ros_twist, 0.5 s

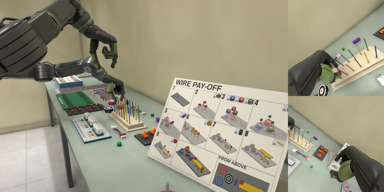R 501 -196 328, 1 0 -100, 100 0 1, 20, tips 15 22 124, 15 71 125, 7 44 74, -10 40 66, -21 40 59. L 645 134 111, 8 -2 -100, -100 0 -8, 6, tips 15 -32 124, 16 -62 125, 6 -44 75, -10 -40 66, -22 -39 60. Base. Camera 266 -1018 424, 40 88 -24, 90 -42 -5

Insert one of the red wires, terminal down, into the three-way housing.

right_twist: {linear: {x: -0.001, y: 0.001, z: 0.000}, angular: {x: 0.00, y: 0.00, z: 0.00}}
right_gripper: {position: 0.020}
right_thumb: {thumb_x: 0.000, thumb_y: 0.000, thumb_z: 0.000}
right_index: {index_x: 0.000, index_y: 0.000, index_z: 0.000}
right_middle: {middle_x: 0.000, middle_y: 0.000, middle_z: 0.000}
right_ring: {ring_x: 0.000, ring_y: 0.000, ring_z: 0.000}
right_little: {little_x: 0.000, little_y: 0.000, little_z: 0.000}
left_twist: {linear: {x: 0.001, y: 0.000, z: -0.017}, angular: {x: 0.00, y: -0.02, z: 0.01}}
left_gripper: {position: 0.006}
left_thumb: {thumb_x: 0.000, thumb_y: 0.000, thumb_z: 0.000}
left_index: {index_x: 0.000, index_y: 0.000, index_z: 0.000}
left_middle: {middle_x: 0.000, middle_y: 0.000, middle_z: 0.000}
left_ring: {ring_x: 0.000, ring_y: 0.000, ring_z: 0.000}
left_little: {little_x: 0.000, little_y: 0.000, little_z: 0.000}
cmd_vel: {linear: {x: 0.000, y: 0.000}, angular: {z: 0.000}}
